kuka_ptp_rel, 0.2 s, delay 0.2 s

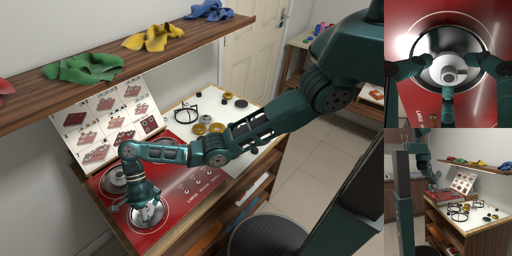R joints -48 49 56 41 -107 92, 384 440 98, 0 0 -100, 85 -53 0, 50, tips 0 -32 152, 29 17 153, -30 17 152. Torso joints 662. Base. Camera -42 585 834, 55 -50 -67, -71 -70 -6

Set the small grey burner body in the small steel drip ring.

PTP_REL {A1 -0.01, A2 0.05, A3 -0.12, A4 -0.02, A5 0.05, A6 -0.03}
GRIP(52.6)
SET_thumb({thumb_x 0.0, thumb_y -12.6, thumb_z 3.7})
SET_index({index_x 15.1, index_y 9.3, index_z 5.0})
SET_middle({middle_x -15.0, middle_y 8.7, middle_z 5.0})
